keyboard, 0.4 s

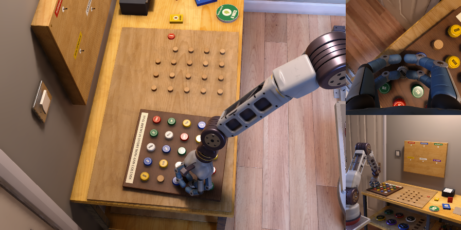R -31 1324 461, -35 88 -32, -68 -1 73, 4, tips 18 -11 131, 18 9 131, -18 13 127, -18 -14 127. Base. Camera 1370, -5 88 48, 100 6 0

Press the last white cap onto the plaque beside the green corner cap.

> a5 r28 w36 e1 z39 thumb 0 -13 0 index 0 13 0 middle 0 15 1 ring 0 -15 0 B 0 0 -0.1
